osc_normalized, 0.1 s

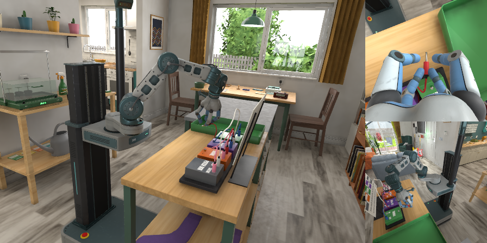R 474 255 119, -22 18 -96, 89 45 -11, 33, tips 0 -32 157, 33 0 157, 0 19 156, -19 0 157. Base. Camera 899 -949 517, -41 86 -31, 89 45 6

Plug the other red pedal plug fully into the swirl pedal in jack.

[0.047, -0.011, 0.024, -0.032, -0.103, 0.029, 0.78, 0.000, 0.000, 0.000, 0.000, 0.000, 0.000, 0.000, 0.000, 0.000, 0.000, 0.000, 0.000, 0.000, 0.000, 0.000]
